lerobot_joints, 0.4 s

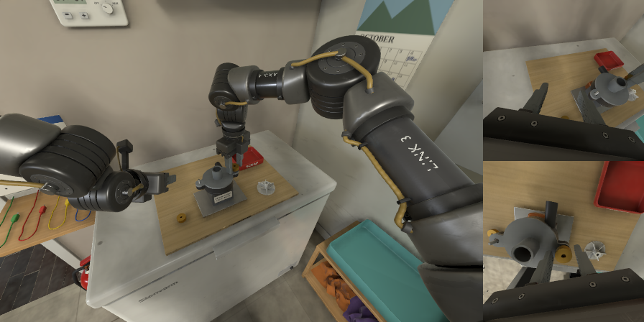R joints 113 1 -120 68 -71 32 -63, 611 -82 142, 0 0 -100, 63 -77 0, 41. L joints 124 22 -125 134 -55 -42 1, 555 141 179, 77 -19 -61, -24 -97 0, 58. Torso joints 691. Base. Camera 135 -16 548, 77 -15 -62, -19 -98 0
{"right_j1.pos": 113.4, "right_j2.pos": 1.2, "right_j3.pos": -119.8, "right_j4.pos": 68.3, "right_j5.pos": -71.1, "right_j6.pos": 32.5, "right_j7.pos": -62.9, "right_grip.pos": 37, "left_j1.pos": 124.1, "left_j2.pos": 21.9, "left_j3.pos": -125.2, "left_j4.pos": 133.5, "left_j5.pos": -55.0, "left_j6.pos": -42.5, "left_j7.pos": 1.2, "left_grip.pos": 53, "t1.pos": 690.6, "forward.pos": 0.0, "left.pos": 0.0, "turn_left.pos": 0.0}

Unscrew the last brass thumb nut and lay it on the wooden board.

{"right_j1.pos": 112.8, "right_j2.pos": 1.5, "right_j3.pos": -118.3, "right_j4.pos": 68.1, "right_j5.pos": -72.5, "right_j6.pos": 31.2, "right_j7.pos": -6.8, "right_grip.pos": 37, "left_j1.pos": 124.1, "left_j2.pos": 21.9, "left_j3.pos": -125.2, "left_j4.pos": 133.5, "left_j5.pos": -55.0, "left_j6.pos": -42.5, "left_j7.pos": 1.2, "left_grip.pos": 53, "t1.pos": 690.8, "forward.pos": 0.0, "left.pos": 0.0, "turn_left.pos": 0.0}
